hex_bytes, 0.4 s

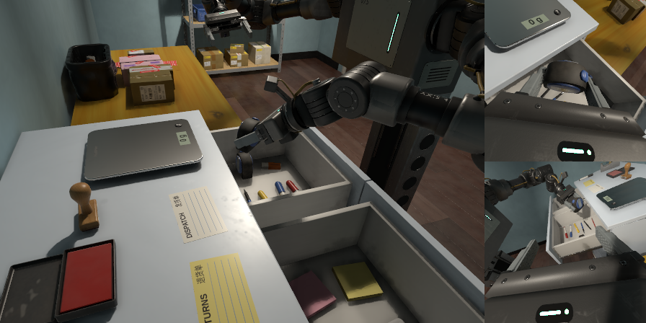R -28 250 1022, 31 27 -91, -95 13 -28, 110. L 26 378 645, -68 61 41, 52 0 85, 71. Camera 602, 1 58 82, 100 -2 0

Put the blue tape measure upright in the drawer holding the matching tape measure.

800800800800800800000599AB19EF5CD7A69AD7B5
